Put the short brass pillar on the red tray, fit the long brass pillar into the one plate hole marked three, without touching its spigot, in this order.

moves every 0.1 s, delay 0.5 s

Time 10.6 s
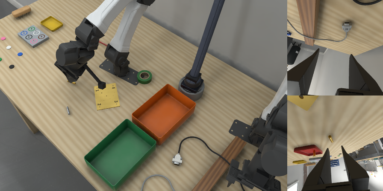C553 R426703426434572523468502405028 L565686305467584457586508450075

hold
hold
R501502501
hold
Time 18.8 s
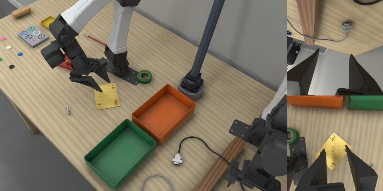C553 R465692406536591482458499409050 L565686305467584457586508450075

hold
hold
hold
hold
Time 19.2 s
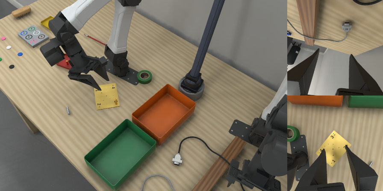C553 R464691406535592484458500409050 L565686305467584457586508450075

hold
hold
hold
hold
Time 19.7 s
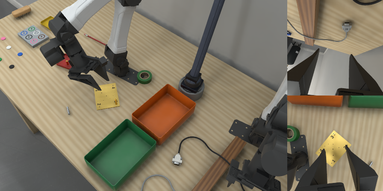C553 R464691406535592484458500409050 L565686305467584457586508450075

done
